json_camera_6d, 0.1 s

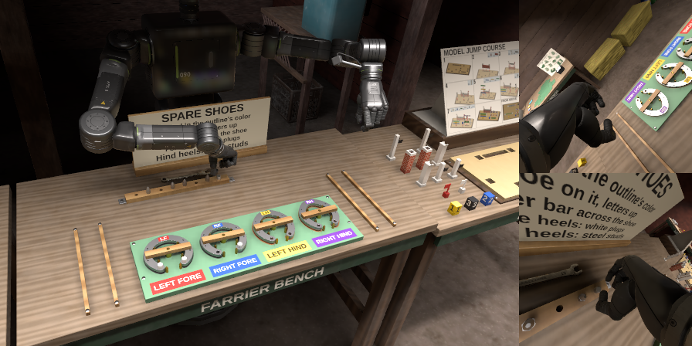R -137 -6 1479, -7 81 59, 43 -50 75, 10, tips 18 29 106, 18 65 108, 6 43 74, -10 40 66, -21 39 59. L 300 -134 1276, -8 81 58, -7 -58 81, 14, tips 18 -26 106, 17 -68 108, 6 -43 74, -10 -40 66, -21 -39 60. Base. Camera 920, 7 -81 -59
{"right": {"position": [-0.137, -0.006, 1.479], "rotation": [-0.898, -0.305, 0.316, 0.434, -0.505, 0.746], "gripper": 0.010, "thumb": [0.018, 0.029, 0.106], "index": [0.018, 0.065, 0.108], "middle": [0.006, 0.043, 0.074], "ring": [-0.010, 0.040, 0.066], "little": [-0.021, 0.039, 0.059]}, "left": {"position": [0.300, -0.134, 1.276], "rotation": [-0.994, -0.021, -0.105, -0.073, -0.585, 0.808], "gripper": 0.014, "thumb": [0.018, -0.026, 0.106], "index": [0.017, -0.068, 0.108], "middle": [0.006, -0.043, 0.074], "ring": [-0.010, -0.040, 0.066], "little": [-0.021, -0.039, 0.060]}, "base": [0.000, 0.000, 0.000]}

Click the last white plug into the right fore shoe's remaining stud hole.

{"right": {"position": [-0.137, -0.003, 1.480], "rotation": [-0.897, -0.306, 0.318, 0.436, -0.504, 0.746], "gripper": 0.010, "thumb": [0.018, 0.028, 0.107], "index": [0.017, 0.066, 0.108], "middle": [0.006, 0.044, 0.074], "ring": [-0.010, 0.040, 0.066], "little": [-0.021, 0.039, 0.059]}, "left": {"position": [0.301, -0.134, 1.277], "rotation": [-0.994, -0.021, -0.106, -0.074, -0.585, 0.808], "gripper": 0.014, "thumb": [0.017, -0.026, 0.106], "index": [0.017, -0.067, 0.108], "middle": [0.006, -0.043, 0.074], "ring": [-0.010, -0.040, 0.065], "little": [-0.021, -0.039, 0.059]}, "base": [0.000, 0.000, 0.000]}
